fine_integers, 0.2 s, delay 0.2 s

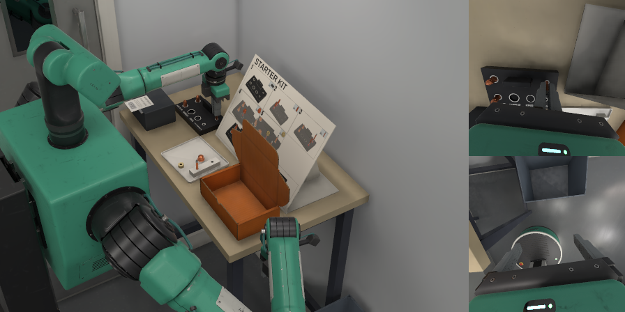R 460 -198 4, 0 0 -100, 0 -100 0, 110. L 701 475 54, 0 0 -100, -12 -99 0, 5. Base. Camera -272 -1095 1436, 42 63 -65, 83 -56 0
45995,-19778,420,31409,-2,-29,11000,70103,47537,5371,31329,-1935,36,540,0,0,0

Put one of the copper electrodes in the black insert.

46003,-19775,415,31413,-3,-14,11000,70138,47511,4634,31331,-1934,47,0,5,-15,3
